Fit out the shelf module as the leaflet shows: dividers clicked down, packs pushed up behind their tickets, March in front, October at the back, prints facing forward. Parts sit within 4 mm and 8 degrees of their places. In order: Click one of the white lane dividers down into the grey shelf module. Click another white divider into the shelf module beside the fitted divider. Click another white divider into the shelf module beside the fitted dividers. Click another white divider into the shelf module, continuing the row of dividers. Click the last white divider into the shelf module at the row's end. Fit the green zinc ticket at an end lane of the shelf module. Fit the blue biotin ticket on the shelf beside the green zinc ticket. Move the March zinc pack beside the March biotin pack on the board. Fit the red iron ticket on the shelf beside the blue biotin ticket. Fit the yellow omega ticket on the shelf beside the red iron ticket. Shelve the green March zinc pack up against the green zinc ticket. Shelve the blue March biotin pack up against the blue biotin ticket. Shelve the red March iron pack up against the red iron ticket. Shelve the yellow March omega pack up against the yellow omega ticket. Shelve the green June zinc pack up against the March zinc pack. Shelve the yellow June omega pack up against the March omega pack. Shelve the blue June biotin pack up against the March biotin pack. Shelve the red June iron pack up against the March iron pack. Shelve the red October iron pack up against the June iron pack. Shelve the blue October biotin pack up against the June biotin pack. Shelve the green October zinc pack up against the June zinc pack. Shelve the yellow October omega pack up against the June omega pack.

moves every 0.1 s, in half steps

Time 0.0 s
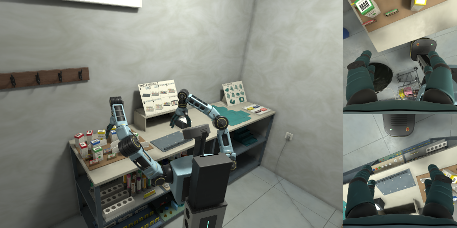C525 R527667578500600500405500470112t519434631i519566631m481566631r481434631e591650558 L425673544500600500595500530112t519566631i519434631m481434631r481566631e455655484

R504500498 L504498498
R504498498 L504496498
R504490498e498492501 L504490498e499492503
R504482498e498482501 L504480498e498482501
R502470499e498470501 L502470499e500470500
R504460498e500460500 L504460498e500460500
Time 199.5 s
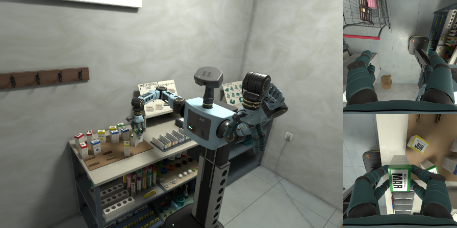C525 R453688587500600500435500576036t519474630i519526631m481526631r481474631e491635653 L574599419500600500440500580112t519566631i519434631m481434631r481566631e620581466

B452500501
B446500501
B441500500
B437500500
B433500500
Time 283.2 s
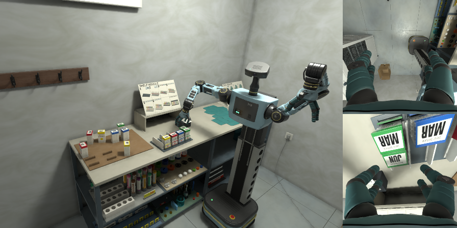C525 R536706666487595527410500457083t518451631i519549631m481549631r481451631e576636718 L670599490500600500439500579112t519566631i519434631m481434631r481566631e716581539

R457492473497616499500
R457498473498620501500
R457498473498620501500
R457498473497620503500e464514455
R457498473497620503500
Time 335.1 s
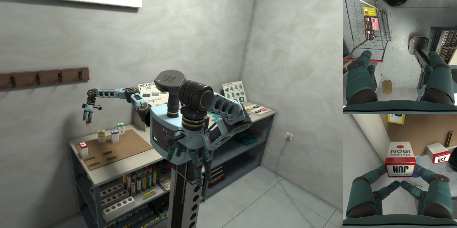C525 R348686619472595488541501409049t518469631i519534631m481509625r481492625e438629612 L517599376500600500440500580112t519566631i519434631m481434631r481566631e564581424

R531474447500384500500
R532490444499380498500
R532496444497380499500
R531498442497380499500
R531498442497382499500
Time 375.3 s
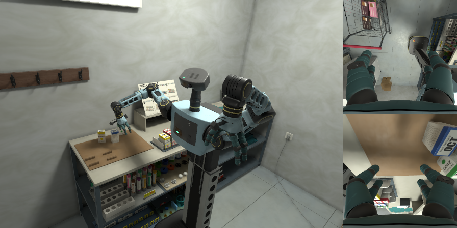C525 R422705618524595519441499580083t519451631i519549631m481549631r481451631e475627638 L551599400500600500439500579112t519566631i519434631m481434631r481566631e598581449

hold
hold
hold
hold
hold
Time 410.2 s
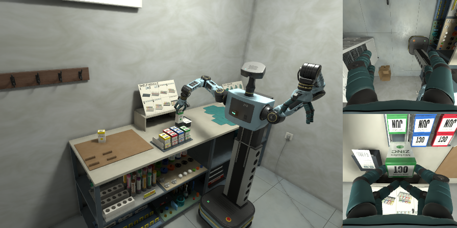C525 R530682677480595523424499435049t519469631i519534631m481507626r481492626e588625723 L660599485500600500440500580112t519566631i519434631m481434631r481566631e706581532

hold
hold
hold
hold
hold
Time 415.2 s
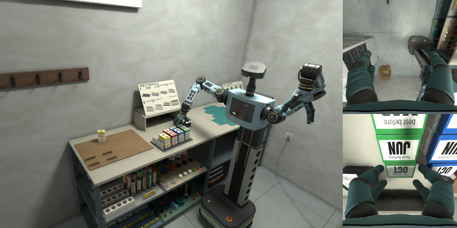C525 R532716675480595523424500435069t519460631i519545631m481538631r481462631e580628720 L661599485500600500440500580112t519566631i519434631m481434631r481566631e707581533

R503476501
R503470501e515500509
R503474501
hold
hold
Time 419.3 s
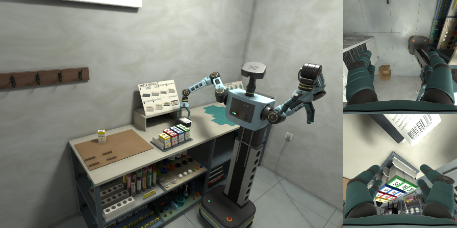C525 R542704697496595470599500486082t519451631i519549631m481549631r481451631e612617726 L661599485500600500440500580112t519566631i519434631m481434631r481566631e707581533

hold
B501500500
B504500500
R502500499 B509500500
B514500500
B518500500
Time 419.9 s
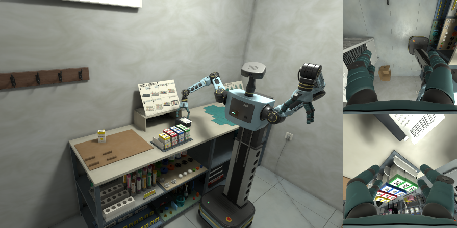C525 R540704696496595470599500486082t519451631i519549631m481549631r481451631e609617724 L659599484500600500440500580112t519566631i519434631m481434631r481566631e705581531

R497500497500502500500 B522500500
B527500500
B532500500
B536500500
B540500500
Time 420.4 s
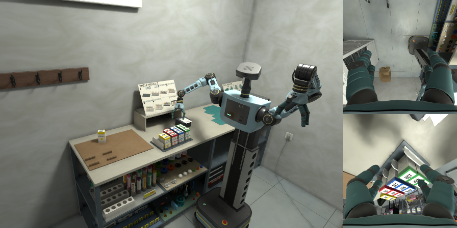C525 R528704687495595470599500485082t519451631i519549631m481549631r481451631e597617716 L647599475500600500440500580112t519566631i519434631m481434631r481566631e693581522

B544500501
B547500501
B550500500
B554500500
B557500500
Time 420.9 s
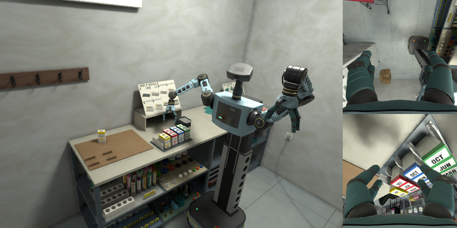C525 R508704671495595470599500485082t519451631i519549631m481549631r481451631e577617700 L627599459500600500440500580112t519566631i519434631m481434631r481566631e673581507

B559500500
B562500500
B564500501
B566500501
B567500500
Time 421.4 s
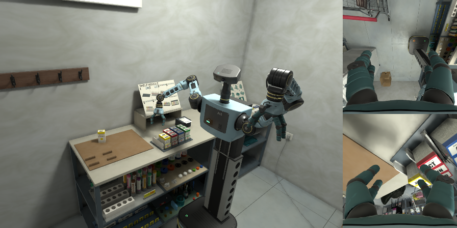C525 R482704651495595470599500485082t519451631i519549631m481549631r481451631e551617680 L601599439500600500439500580112t519566631i519434631m481434631r481566631e647581487

B569500500
B570500500
B570500500
B570500500
B570500500
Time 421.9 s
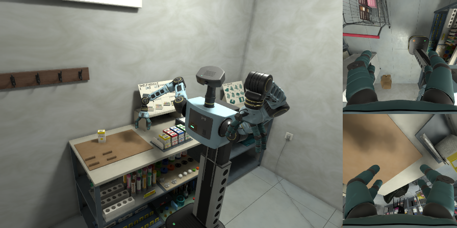C525 R452704629495595470599500485082t519451631i519549631m481549631r481451631e522617658 L572599417500600500439500580112t519566631i519434631m481434631r481566631e618581465

B570500501
B569500501
B568500500
B567500500
B565500500
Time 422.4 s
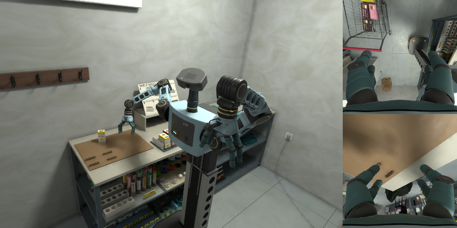C525 R424704607496595470599500485082t519451631i519549631m481549631r481451631e493617636 L543599395500600500439500579112t519566631i519434631m481434631r481566631e590581443

B563500500
B561500500
B559500501
B556500501
B552500500
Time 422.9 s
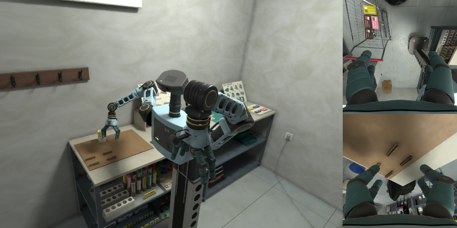C525 R398704587496595470599500485082t519451631i519549631m481549631r481451631e468617617 L518599376500600500439500579112t519566631i519434631m481434631r481566631e565581424

B549500500
B546500500
B542500500
B538500500
B534500500
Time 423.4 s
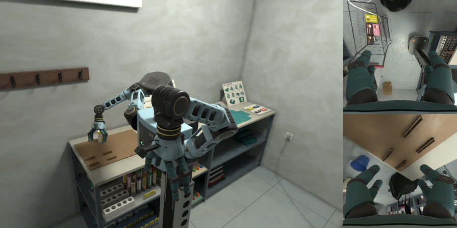C525 R380704573496595470599500485082t519451631i519549631m481549631r481451631e450617603 L500599361500600500439500579112t519566631i519434631m481434631r481566631e546581410

B530500500
B525500500
B521500500
B517500500
B512500500
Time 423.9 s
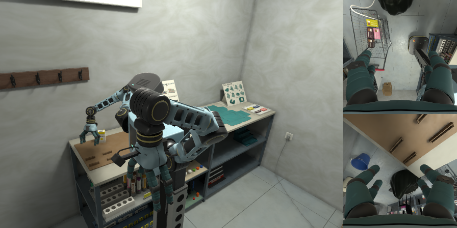C525 R370704565496595470599500485082t519451631i519549631m481549631r481451631e440617595 L490599354500600500439500579112t519566631i519434631m481434631r481566631e536581402

B507500500
hold
hold
hold
hold
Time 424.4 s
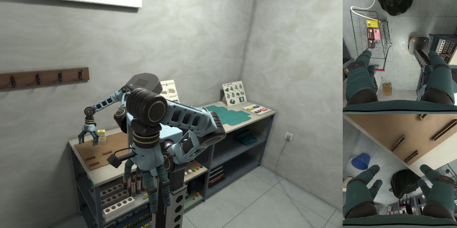C525 R369704565495595470599500485082t519451631i519549631m481549631r481451631e438617594 L489599353500600500439500579112t519566631i519434631m481434631r481566631e535581401

hold
R501500513500516500500
R502500530500534500500
R505498555500562500500
R506498576500584500500
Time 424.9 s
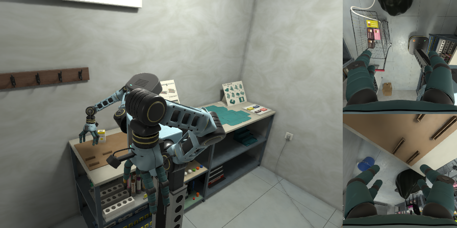C525 R369704568491595471595500470082t519451631i519549631m481549631r481451631e440616593 L488599353500600500439500579112t519566631i519434631m481434631r481566631e535581401

R507498589500602500500e543470487
R506500596500610500500
R506500596500612500500
R504500597501612502500
R504498597503614501500e488448477
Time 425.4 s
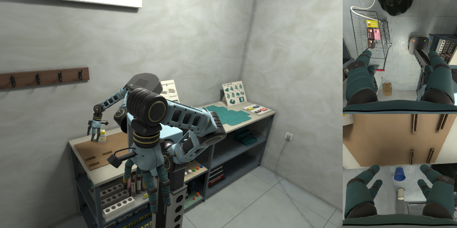C525 R369704588473595484549499413082t519451631i519549631m481549631r481451631e446608590 L489599353500600500439500579112t519566631i519434631m481434631r481566631e535581401

R502498598502614499500e469446475
R502498598502614499500
R502500598500614500500
R502500598501614502500
R502498598503614501500
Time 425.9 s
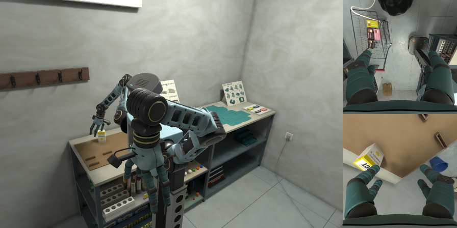C525 R369704608471595508471499404082t519451631i519549631m481549631r481451631e436598585 L489599353500600500439500579112t519566631i519434631m481434631r481566631e535581401

R502498598503614501500
R500500598502612499500e407494474
R501506596502610499500e413514482
R501512590502604499500
R501522572503584501500
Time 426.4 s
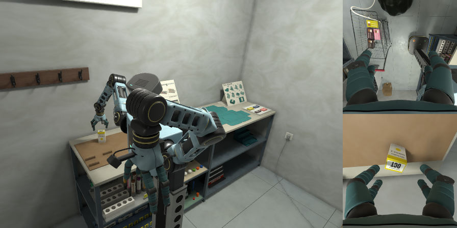C525 R370705628486595527412500453082t519451631i519549631m481549631r481451631e418597580 L489599353500600500439500579112t519566631i519434631m481434631r481566631e535581401

R501530550503560501500
R501526526501534502500
hold
R503506503
hold
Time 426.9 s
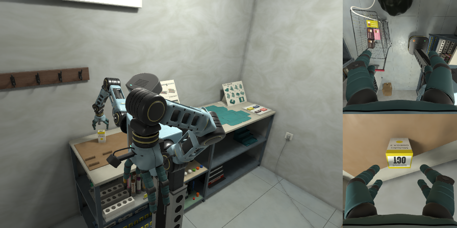C525 R370710635493595530402500478082t519451631i519549631m481549631r481451631e411603580 L488599353500600500439500579112t519566631i519434631m481434631r481566631e535581401

hold
R502498499
hold
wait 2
R503514497t500506500i500495500m500494500r500506500
R503528497t500512500i500489500m500487500r500512500
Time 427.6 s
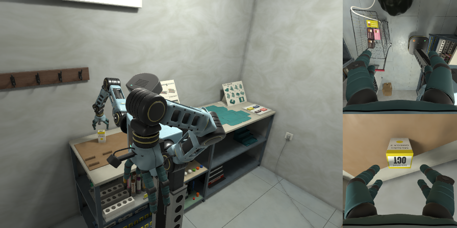C525 R370710635493595530402500478081t519452631i519549631m481548631r481452631e411603580 L488599353500600500439500579112t519566631i519434631m481434631r481566631e535581401

R503538497i500489500r500512500
R503536497t500512500i500489500m500488500r500512500
R502524499502500499500t500512500i500489500m500488500r500512500
Rt500512500i500488500m500488500r500512500
Rt500502500i500499500m500492500r500508500
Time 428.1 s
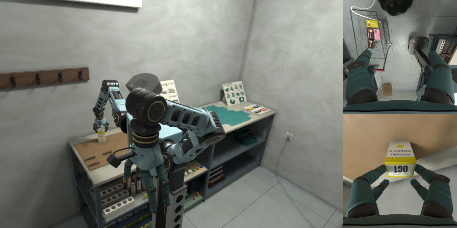C525 R370716635493595530402500478052t519468632i519536632m481530631r481469631e408606581 L488599353500600500439500579112t519566631i519434631m481434631r481566631e535581401

Rt500505499i500490499m500494499r500506499
Rt500511497i500481496m500488496r500512496
Rt500516496i500474494m500482494r500518494
Rm500485495r500515495
R502500499t500519496i500472493m500488496r500513496
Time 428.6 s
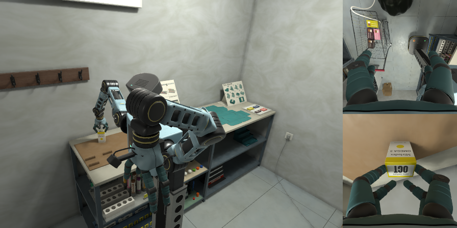C525 R370716635493595531402500478050t519469631i519535631m481513627r481487627e408606581 L488599353500600500439500579112t519566631i519434631m481434631r481566631e535581401

Rm500494498r500506498
R502498499
R502482499
R500458500
R500420500
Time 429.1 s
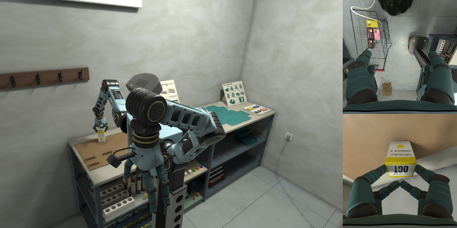C525 R370714634493595531402500478049t519470631i519535631m481508625r481492625e409605580 L488599353500600500439500579112t519566631i519434631m481434631r481566631e535581401

R502386499500498500500e547436483
R501360493498488501500
R502350486498472501500
R503376472497442499500
R503414462499416498500
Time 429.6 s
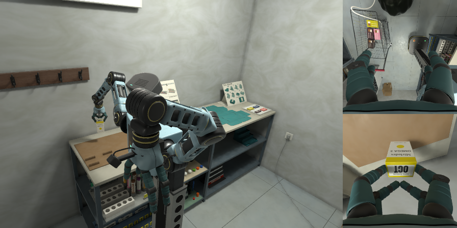C525 R369689632489595529406500465049t519470631i519535631m481508625r481492625e422591576 L489599353500600500439500579112t519566631i519434631m481434631r481566631e535581401

R500454461499414498500
R500482465497428499500e518478481
R499494474497444499500e448466447
R498498481500452500500e411462428
R495496485501456502500e419476436
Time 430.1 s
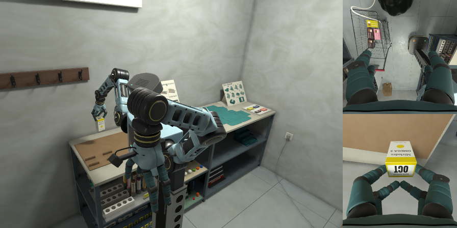C525 R369683625478596519434500425049t519470631i519535631m481507625r481492625e424585570 L489599353500600500439500579112t519566631i519434631m481434631r481566631e535581401

R496496477501444502500e433488449
R499496468501420502500e457494467
R498496457501398502500e486498489
R496498451499384503500e515502515
R494498448499378503500
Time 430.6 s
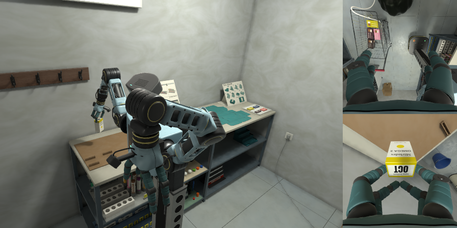C525 R368683618470595505485500401049t519470631i519535631m481507625r481492625e416583564 L488599353500600500439500579112t519566631i519434631m481434631r481566631e535581401

R494498448498378501500
R493498446500378500500
R495500445500378500500
R493500446500378500500
R493500446498378501500
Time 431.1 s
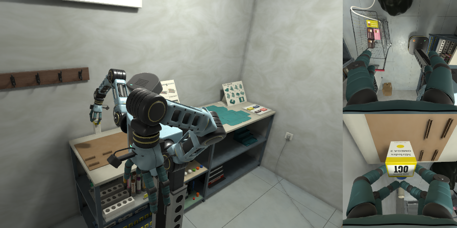C525 R366683606477595480565500424049t519470631i519535631m481507625r481492625e422586572 L489599353500600500439500579112t519566631i519434631m481434631r481566631e535581401

R493498444498380501500
R493500444498380501500
R493498444500380500500
R492498442500380500500e474518505
R492498442500380500500e470516501
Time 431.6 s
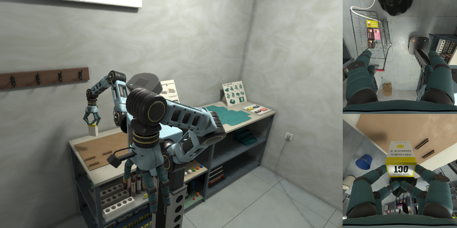C525 R365683595500595470600500500049t519470631i519535631m481507625r481492625e420591576 L488599353500600500439500579112t519566631i519434631m481434631r481566631e535581401

R492498442498380501500
R492500442497378499500
R494498442497378499500
R493500440500380500500
R495498439498380501500
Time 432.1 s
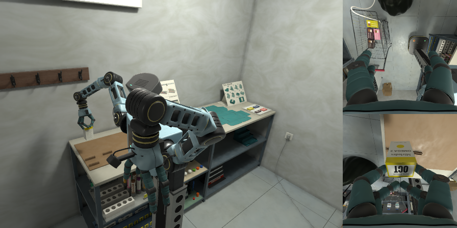C525 R363683583524595480565499576049t519470631i519535631m481507625r481492625e415594575 L488599353500600500439500579112t519566631i519434631m481434631r481566631e535581401

R495498439498380501500e482498488
R495498439498380501500
R495498441498380501500
R495498441498382501500
R497498440498382501500
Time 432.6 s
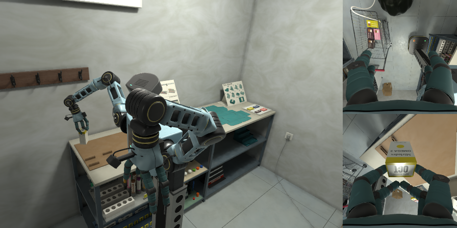C525 R362683571531595505485500599049t519470631i519535631m481507625r481492625e412593573 L488599353500600500439500579112t519566631i519434631m481434631r481566631e535581401

R497498440498380501500
R497498440498380501500e499494494
R498498442498380501500
R498498442500380500500
R498498442500380500500
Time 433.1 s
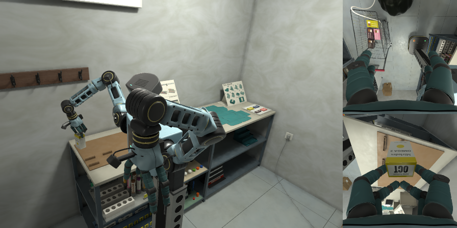C525 R361683559517595526415500553049t519470631i519535631m481507625r481492625e412592572 L488599353500600500439500579112t519566631i519434631m481434631r481566631e535581401

R498498442498380501500
R499500444498380501500
R500500445498382501500e516518526
R500500445498384501500e517522528
R500498452500396500500e516520526
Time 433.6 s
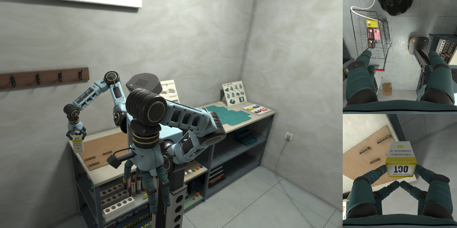C525 R359683548491595529404500471049t519470631i519535631m481507625r481492625e415594576 L489599353500600500439500579112t519566631i519434631m481434631r481566631e535581401

R498498461500414500500
R499498474500442500500
R501500487497468499500
hold
hold
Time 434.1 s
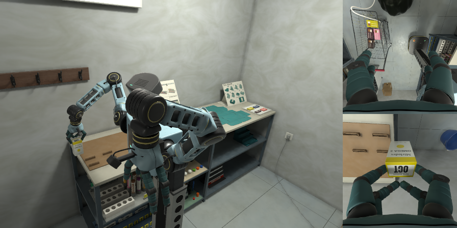C525 R359683542480595523424500435049t519470631i519535631m481507625r481492625e417596579 L488599353500600500439500579112t519566631i519434631m481434631r481566631e535581401

R503498501500500500500
hold
hold
hold
B497500500
B491500500
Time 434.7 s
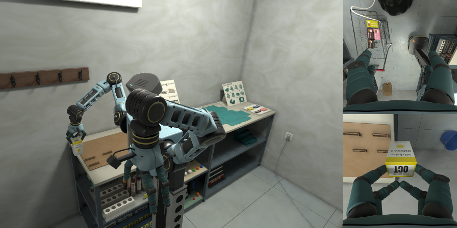C525 R359683542480595523424500435049t519470631i519535631m481507625r481492625e417596579 L489599353500600500439500579112t519566631i519434631m481434631r481566631e535581401

B483500500
B476500500
B469500500
B463500500
B457500501
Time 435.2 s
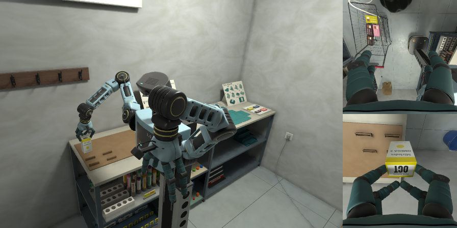C525 R372683552480595523424500435049t519470631i519535631m481507625r481492625e428596587 L501599363500600500439500579112t519566631i519434631m481434631r481566631e546581410

B452500501
B446500500
B442500500
B437500500
B434500501
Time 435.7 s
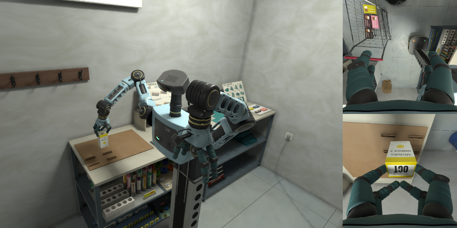C525 R395683570480595523424500435049t519470631i519535631m481507625r481492625e451596604 L525599381500600500439500579112t519566631i519434631m481434631r481566631e569581427

B431500501
B429500501
B427501500
B426501500
B426500500
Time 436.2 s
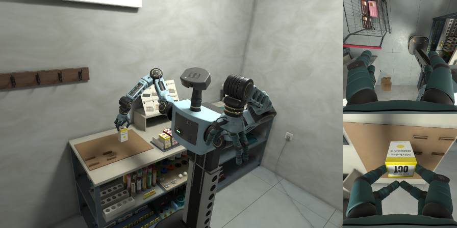C525 R425683592480595523424500435049t519470631i519535631m481507625r481492625e480596627 L555599404500600500439500579112t519566631i519434631m481434631r481566631e599581450

B426500501
R501500502500498500500 B427500501
B429500500
B432500500
B435500501
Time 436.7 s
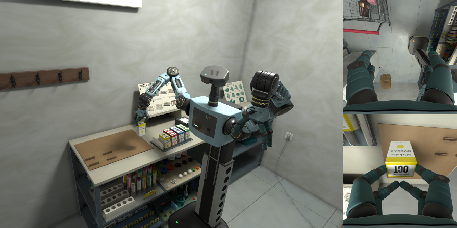C525 R454683615480595523425500434049t519470631i519535631m481507625r481492625e509596650 L585599427500600500439500579112t519566631i519434631m481434631r481566631e628581473

B439500501
B443500500
B448500500
B453500500
B459500500
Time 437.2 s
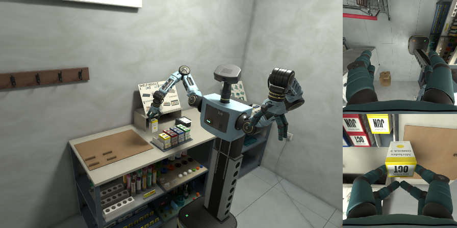C525 R477683632480595523425500434049t519470631i519535631m481507625r481492625e532596667 L608599444500600500439500579112t519566631i519434631m481434631r481566631e651581491

B465500500
B472500501
B478500501
B485500500
B492500500
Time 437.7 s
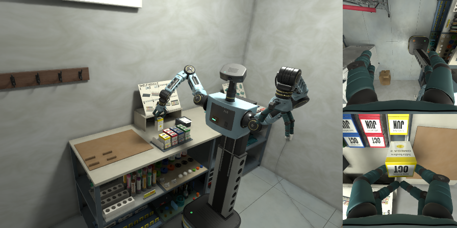C525 R486683640480595523425500434049t519470631i519535631m481507625r481492625e543596676 L617599451500600500439500579112t519566631i519434631m481434631r481566631e663581500

hold
hold
hold
hold
hold
